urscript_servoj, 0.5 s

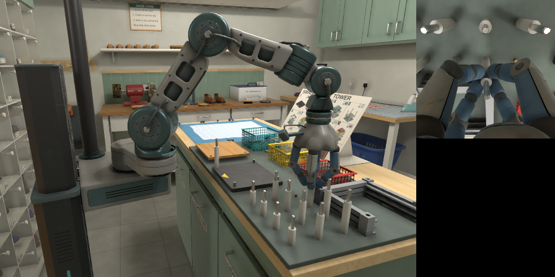R joints 78 -47 27 91 0 61 -68, 452 -383 89, 0 0 -100, 80 60 0, 12, tips 0 -15 158, 17 0 157, 0 16 159, -16 0 158. Torso joints 587. Base. Camera -86 -868 391, 42 87 -26, 90 -43 -1
servoj([1.3657, -0.8124, 0.4728, 1.5956, -0.0031, 1.0709, -1.1903])
rq_move(236)
set_thumb([0.000, -0.015, 0.158])
set_index([0.017, 0.000, 0.157])
set_middle([0.000, 0.016, 0.159])
set_ring([-0.016, 0.000, 0.158])
set_torso([0.587])
set_base([0.000, 0.000, 0.0000])

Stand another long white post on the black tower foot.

servoj([1.3395, -0.8039, 0.3987, 1.5739, -0.0030, 1.1667, -1.1727])
rq_move(255)
set_thumb([0.000, 0.000, 0.150])
set_index([-0.003, 0.000, 0.146])
set_middle([0.000, -0.006, 0.146])
set_ring([0.004, 0.000, 0.146])
set_base([0.000, 0.000, 0.0001])
